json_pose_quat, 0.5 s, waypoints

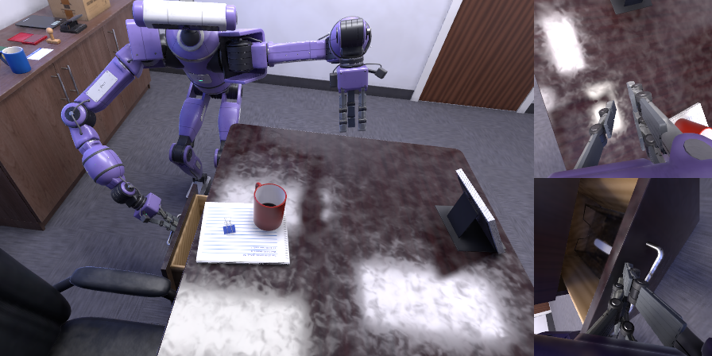R 554 -31 368, -6 69 -72, 18 -70 -69, 0. L 526 581 946, 27 22 -94, 96 -6 26, 28. Camera 1366 374 1485, -72 -3 -69, -10 99 7
{"right": {"position": [0.554, -0.031, 0.368], "rotation": [0.373, -0.923, -0.097, -0.008], "gripper": 0.000}, "left": {"position": [0.526, 0.581, 0.946], "rotation": [0.014, 0.709, 0.684, 0.173], "gripper": 0.028}}

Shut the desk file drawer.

{"right": {"position": [0.553, 0.073, 0.369], "rotation": [0.376, -0.921, -0.101, -0.007]}, "left": {"rotation": [0.015, 0.709, 0.684, 0.173]}}
